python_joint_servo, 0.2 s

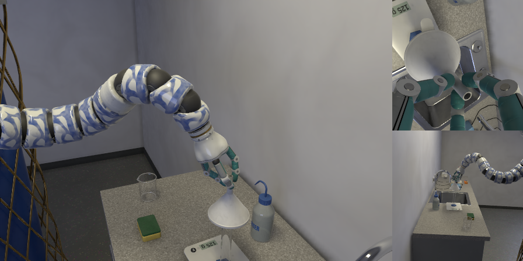R joints -2 11 -29 26 -51 -35 -1, 805 66 323, 43 18 -88, 90 -10 42, 12, tips 0 -13 146, 13 7 146, -13 8 146. Torso joints 863. Camera 976 -593 758, -34 85 -40, 93 38 1
arm.servo_j([-0.036, 0.197, -0.514, 0.449, -0.896, -0.614, -0.019])
arm.gripper.move(0.012)
arm.move_thumb(0.000, -0.013, 0.146)
arm.move_index(0.013, 0.007, 0.146)
arm.move_middle(-0.013, 0.008, 0.146)
torso.move(0.863)

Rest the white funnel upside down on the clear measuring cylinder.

arm.servo_j([-0.034, 0.194, -0.513, 0.448, -0.893, -0.610, -0.018])
arm.gripper.move(0.000)
arm.move_thumb(-0.001, -0.010, 0.145)
arm.move_index(0.002, 0.005, 0.142)
arm.move_middle(0.001, 0.002, 0.139)
